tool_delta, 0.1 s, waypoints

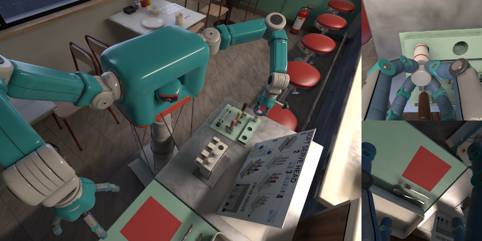R -200 500 116, 0 100 0, 75 0 66, 126, tips 0 -73 123, 72 0 123, 0 72 123, -72 0 123. L 450 744 653, -1 100 0, 11 0 -99, 18, tips 0 14 122, 14 0 121, 0 -17 122, -16 0 122. Base. Camera 1699, 3 79 62, 100 -4 0

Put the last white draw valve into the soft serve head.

R500500500500500500500 L468523460499501499485t500483490i478500485m500528482r527500482 B501500500
